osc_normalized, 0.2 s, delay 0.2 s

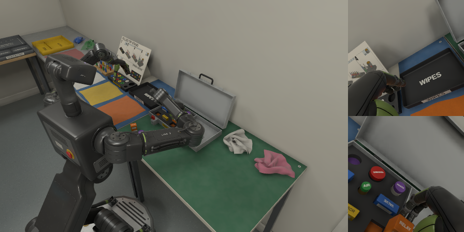R 534 -107 99, 0 -1 -100, 98 -20 0, 23, tips 15 28 124, 24 67 125, 6 66 126, -10 42 56, -22 42 51. L 514 301 246, 0 0 -100, -100 0 0, 96, tips 15 12 123, 21 -106 124, 4 -106 125, -13 -107 122, -28 -104 102. Base. Camera -298 -767 937, 61 49 -62, 61 -79 -2

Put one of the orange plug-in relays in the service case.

[0.002, 0.036, -0.062, -0.002, 0.004, 0.011, 0.82, 0.000, 0.000, 0.000, 0.000, 0.000, 0.000, 0.000, 0.000, 0.000, 0.003, 0.007, -0.004, 0.000, 0.000, 0.000, -0.001, -0.002, 0.001, 0.000, 0.000, 0.000, -1.00, 0.000, 0.000, 0.000, 0.000, 0.000, 0.000, 0.000, 0.000, 0.000, 0.000, 0.000, 0.000, 0.000, 0.000, 0.000, 0.000, 0.000, 0.000]
